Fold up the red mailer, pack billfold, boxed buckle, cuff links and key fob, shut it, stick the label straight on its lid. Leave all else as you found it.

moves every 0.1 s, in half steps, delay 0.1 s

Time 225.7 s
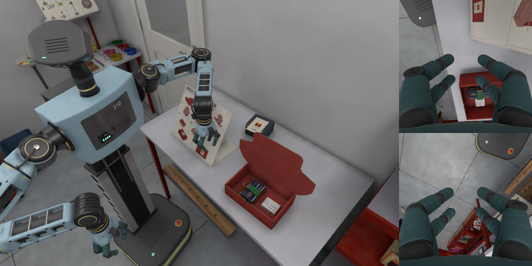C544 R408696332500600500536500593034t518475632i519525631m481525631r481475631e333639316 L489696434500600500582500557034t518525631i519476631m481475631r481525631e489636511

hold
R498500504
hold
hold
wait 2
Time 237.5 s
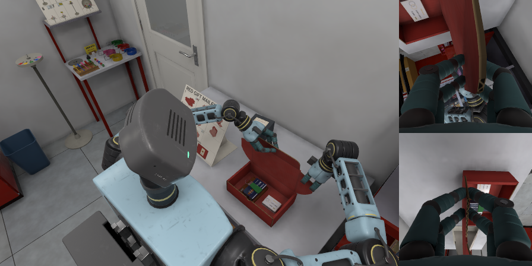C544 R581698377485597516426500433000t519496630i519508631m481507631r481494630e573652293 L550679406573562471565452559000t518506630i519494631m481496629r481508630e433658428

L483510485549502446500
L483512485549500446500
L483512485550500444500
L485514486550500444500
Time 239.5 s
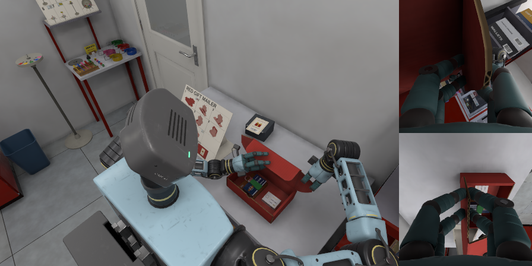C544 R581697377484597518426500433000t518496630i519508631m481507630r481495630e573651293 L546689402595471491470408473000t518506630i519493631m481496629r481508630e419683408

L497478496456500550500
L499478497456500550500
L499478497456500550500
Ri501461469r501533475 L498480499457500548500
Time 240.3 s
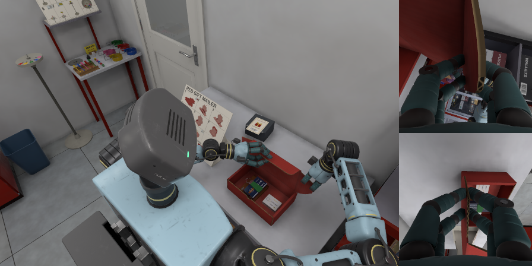C544 R581697377485597516426500433000t518496630i519508631m481507630r481495630e573651293 L547684402596525491526407524000t518506630i519494631m481495630r481508630e421690398

L505482504465498541500e557484534
L501488503479500525500
hold
L496496498498500504500
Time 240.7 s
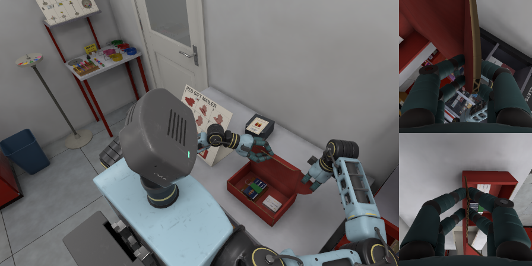C544 R581698377485598516426500433000t518496631i519508631m481507630r481495630e573652293 L548682403589543485545421541000t518506630i519494631m481495630r481507630e428688402

hold
hold
hold
Rt500519489i500469478m500470479r501526482 Lt500481489i500532478m500525484r500471480
Rt500507497i500488494m500489494r500510495 Lt500493497i500512494m500509496r500489495
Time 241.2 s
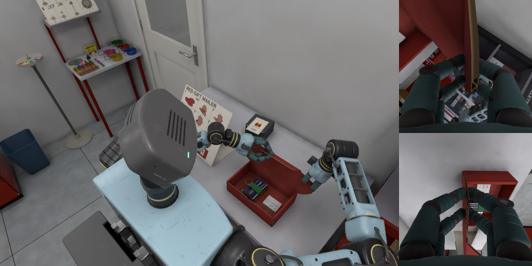C544 R581697377485598516426500433000t518496631i519509631m481507631r481494630e573651293 L547682403589543485546421541000t518507630i519494631m481495630r481508630e428688402

Rt500499500i500501500m500501500r500499500 Lt500501500i500499500m500499500r500501500
Rt500497500i500503500m500503500r500497500 Lt500503500i500497500m500497500r500503500
Lt500505500i500495500m500495500r500505500
Lt500517500i500481499m500482500r500517500
Li500483499m500482500
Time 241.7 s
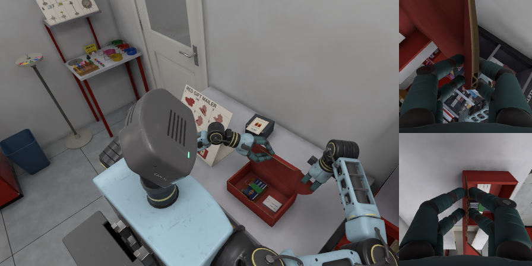C544 R581697377485597516426500433003t518493631i519512631m481510631r481491630e573652293 L547682403589543485546421541012t518514631i519487631m481488631r481514631e428688402

Ri500498500m500498500 Lt500511500i500488499m500487500r500511500
Li500496500m500495500r500504500
hold
L491494500
Rr500501500 L459476507496500505500
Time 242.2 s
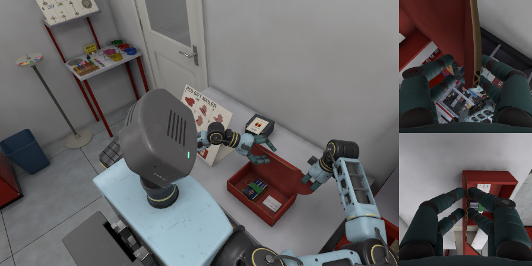C544 R581697377485597516426500433002t518492631i519510631m481509631r481491630e573652293 L547682403589543485546421541034t518525631i519475631m481475631r481525631e428687403

L424458519492500512500
L412454539488496530500
Ri500499499 L425464559487490549500
L452478575485486566500
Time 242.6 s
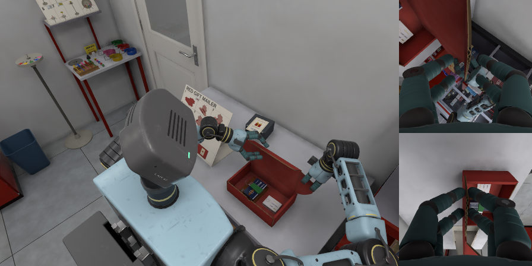C544 R581697377485597516426500433002t518492631i519510631m481509631r481491630e573652293 L536676407585551484552428545034t518525631i519475631m481475631r481525631e423683409

Rt500501499r500502499 L473490583487482576500
Ri500499500 L484494583487480581500
L488496583489480582500
Rt500501500 L487498581489480582500e600392551
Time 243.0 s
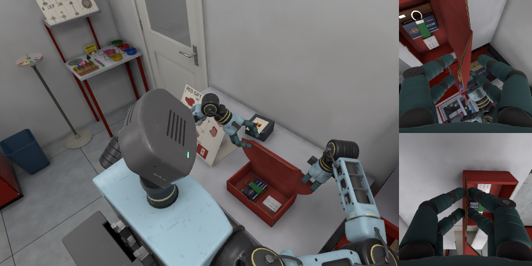C544 R581697377485597516426500433001t518493630i519510631m481509631r481491630e573652293 L532675421558580486571458556034t518525631i519475631m481475631r481525631e437670420

L489508577488482579500e587382545
L493540559492484563500e560404532
L499570539494488544500e539448510
Rm500499499 L500566518499492524500e521482499
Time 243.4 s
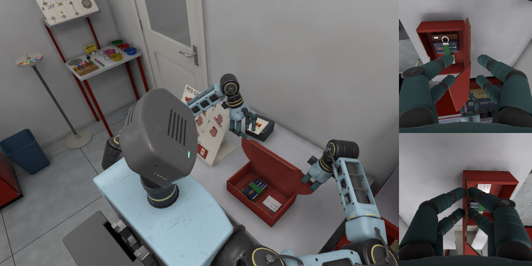C544 R581697377485597516426500433001t518493631i519510631m481509631r481491630e573651293 L530679432522596483576494565034t518525631i519475631m481475631r481525631e449655426

Ri500498499 L500540504
hold
hold
hold
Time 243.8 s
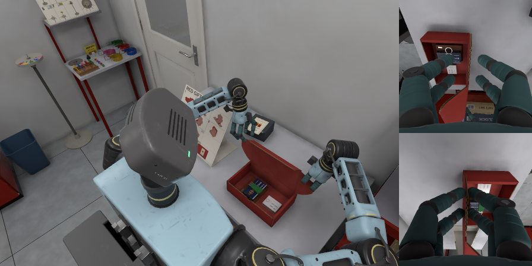C544 R581697377485597516426500433001t518493631i519510631m481509630r481491630e573651293 L530686434515597483574500567034t518525631i519475631m481475631r481525631e450654426

R496498498503502499500 L503520499502502496500
R496498498504504495500r500502499 L510542498503504495500
R495498497505506494500 L514560498505506494500
R494498499505506494500 L515560496505506494500
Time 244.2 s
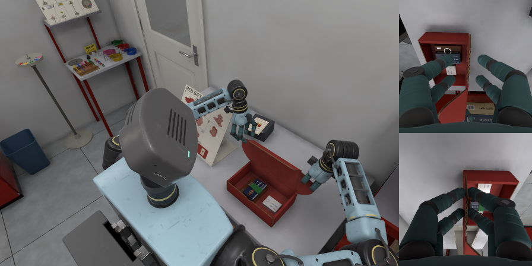C544 R581697377486597518425502434001t518493631i519510631m481509630r481491630e573652291 L531691434516597484575498566034t518525631i519475631m481475631r481525631e450656425

L509542495
L504522497
hold
hold
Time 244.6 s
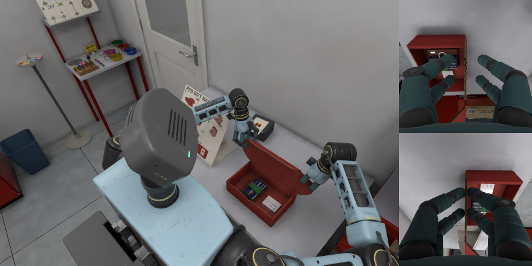C544 R581697377489597520424505435001t518493631i519510631m481509630r481492630e573652291 L533697434518597486577495564034t518525631i519475631m481475631r481525631e450658424

Rt499501500
Rm500498500
Lt500496500i500505500m500504500r500496500
hold
Lt500496500i500505500m500504500r500496500
Lt500496500i500505500m500504500r500496500
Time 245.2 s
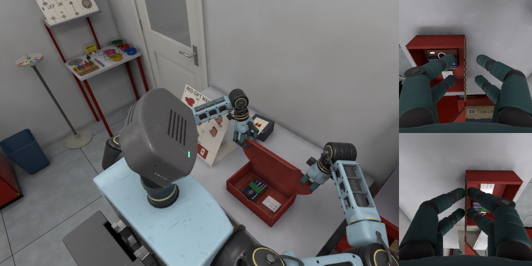C544 R581697377489597520424504435001t518493631i519510631m481509631r481492630e573652291 L533698434518597486577495564027t518522631i519479631m481478631r481522631e450658424

Rt501502499 Lt500496500i500505500m500504500r500496500
Rm500498499 Lt500496500i500505500m500504500r500496500
Ri500498500 Lt500496500i500505500m500504500r500496500
Rr500501500 Lt500496500i500505500m500504500r500496500
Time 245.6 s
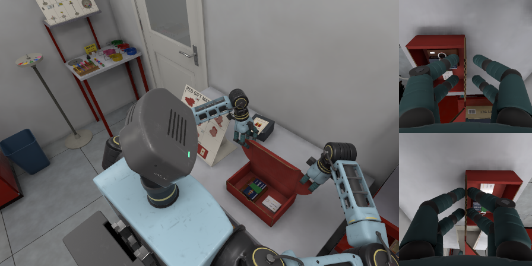C544 R581697377489597520424504435001t518493631i519510631m481509631r481492630e573652291 L533698434518597486577495564017t518517631i519484631m481483631r481518631e450658424

Lt500496500i500505500m500504500r500496500
Lt500496500i500504500m500504500r500496500
Lt500496500m500504500r500496500
Lm500504500r500496500
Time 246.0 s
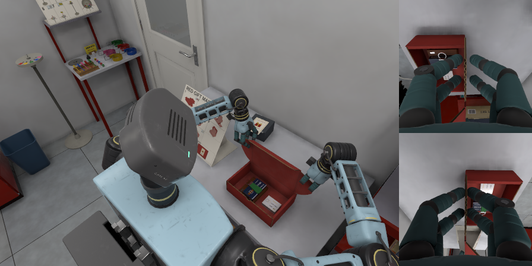C544 R581697377489597520424504435000t518493631i519510631m481508631r481491630e573652291 L533698434518597486577495564007t518512631i519489631m481487631r481513631e450658424

Lt500498499i500506498m500505499r500495499
Rm500498499 Lt500491496i500517492m500515493r500485493
Lt500498499i500505498m500504498r500496498
Ri500499499 Lt500493497i500511494m500510495r500489495
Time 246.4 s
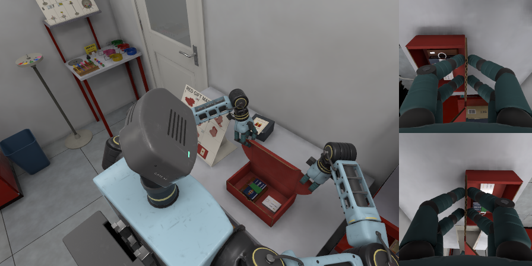C544 R581697377489597520424504435000t518493631i519510631m481508631r481491630e573652291 L533698434518597486577495564000t518509630i519494630m481493629r481508629e450658424

Lt500488495i500518490m500517491r500482491
Rr500502499 Lt500488494r500481490
Lm500517491
Lt500490495r500484491
Rt500501499 Lm500516492r500484492
Li500517491
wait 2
Rr500501499
Ri500498499
R495498496498510504500 L495498496496490503500t500491496i500516491m500515492r500485492
R490500493497530512500 L491498491490470506500
R485500490496548518500t500502500 L486498487482452509500m500514493
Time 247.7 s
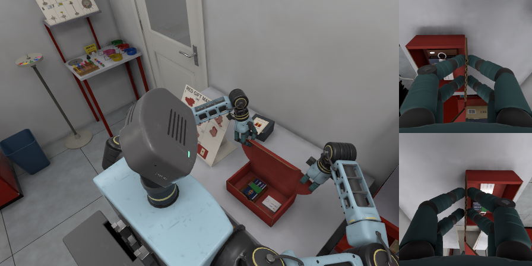C544 R580697377488597520422503437001t518492630i519509631m481508630r481491630e573652290 L533698434518597485575496566000t518508629i519494630m481493629r481507629e450659424

R481500489494558522500i500499500 L486498484478442509500i500516492r500486493
R478500489495560524500r500501500 L486498482476440508500i500515492
R478500491496562527500 L489500481475440506500
R478500494500562527500i500501500r500500501 L489500481473438505500
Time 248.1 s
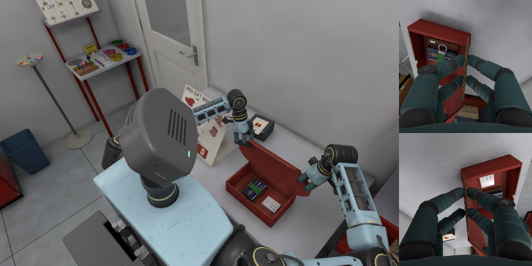C544 R578697375483596522407491466001t519492631i519509631m481509631r481492629e573654288 L531698431519596479550509586000t518508629i519494629m481492630r481507629e447661423

R478500494502562528500t499503499 L490500480472438502500
R478502496505560527500m500496498r500501500 L493500479473438500500
R479502498507560526500t499504499r500501500 L495500478473440496500e473534487
R478502500510560525500m500495498 L495500478472440493500e468538484
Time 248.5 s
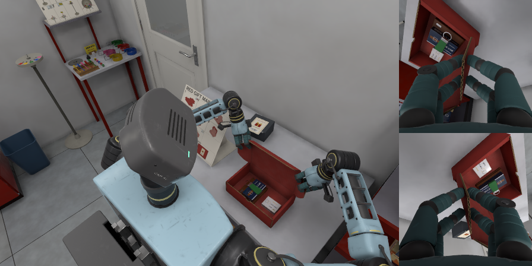C544 R574698375478593530403477500002t518492631i519510631m481510631r481492630e572656282 L530698428526593473516523596000t518508629i519494630m481492630r481507629e443665422

R477500502513562524500 L498500477473440491500
R477500502515560523500 L496502476475440488500m500517491
R475502501520560519500t500503498i500499500m500495498 L495502473477440482500
R471506499526560515500 L493506472481440475500i500517491m500518490
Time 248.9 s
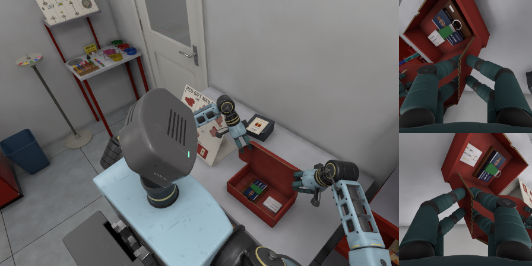C544 R571698375479587544412463531002t518493631i519511631m481509631r481492630e571658274 L530698424540587472484537592000t518507629i519493630m481492630r481507629e436672419

R469508496531558510500i500498500r500502499 L491508469484442470500
R464512491537554502500m500494498 L488512465490446462500t500492497i500518490
R461516488542548496500t501503499 L483518463497452456500
R456524481545536484500i500497499 L475526461508466451500
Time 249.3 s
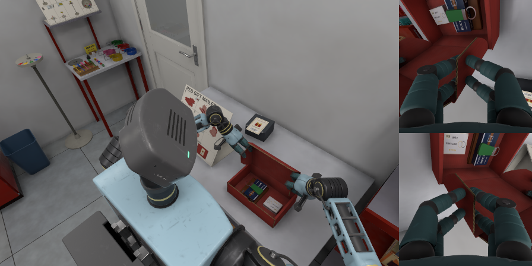C544 R567700375494577564428452550002t518493630i519511632m481510631r481492630e567660262 L529699420562577482463548579000t518507628i519492630m481491631r481507629e421680412

R452532475547520472500m500492497r500502500 L466534461521480448500
R451536472544506464500t500503499e428550429 L464540465529492450500i500521489m500521488r500485492
R452534479538498463500i500496499m500491496e381594438 L466540470531498455500t500491496i500523486m500523486r500484491
R463536480533498465500m500490496r500503499e323626447 L471540473528502460500t500490496i500525485m500524485r500483490
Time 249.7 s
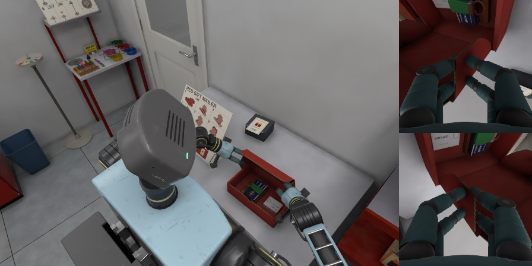C544 R560704372512557581426451546003t518493631i519511632m481511632r481492630e556668250 L524704414581558500466548581000t518507628i519492631m481490631r481506629e403684400

R479534479526502470500m500491496e316612462 L477532478522502468500r500482490
R492528480514504480500i500494498r500507498e366570477 L486522484515504478500t500488495i500527483m500526483r500479488
Li500528482m500527483r500478488
Ri500494497m500491495r500506498 Lt500487495
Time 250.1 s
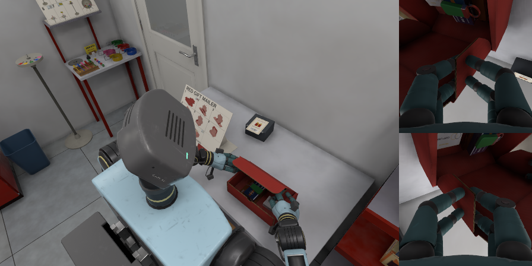C544 R556708369520543588419457539003t518492631i519511632m481510631r481491630e533682245 L521708411590544506473542587000t518507628i519492630m481491630r481507629e397685394

R503504499m500490495r500506498 L502502496499502497500i500527483
Rt500505498m500489495r500506498
Rr500506498 Lt500488495r500480489
Rr500507498 Li500526484m500526483
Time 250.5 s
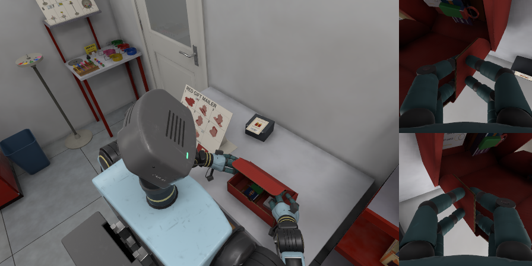C544 R556709369521543588418458540002t518492631i519510631m481510631r481492630e532682245 L521709411589544507473541587000t518507628i519492630m481491630r481506629e397685393

Rm500488495 Lt500491496i500521488m500521487r500484492
Rt500505499 Lt500496499i500508496m500509496r500494497
Ri500494497m500487495r500507497 Lt500501500i500499500m500499500r500501500
Lt500503500i500497500m500497500r500503500
Rt500506498 L497500496t500505500i500496499m500496499r500505500
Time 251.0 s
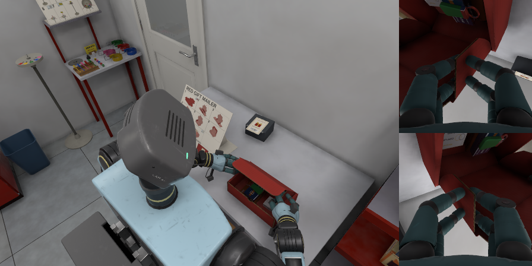C544 R556709369521543588419458540002t518492631i519511631m481510631r481491631e532682245 L521709411590544506474542587003t518508628i519490631m481488631r481508629e397685394

Ri500493497m500487494 Lt500519502i500482499m500484499r500518501
Rr500509496 Lt500524502i500481500m500479499r500522502
Lt500524502i500485501m500486501r500516502
Lt500511501i500493501m500492500
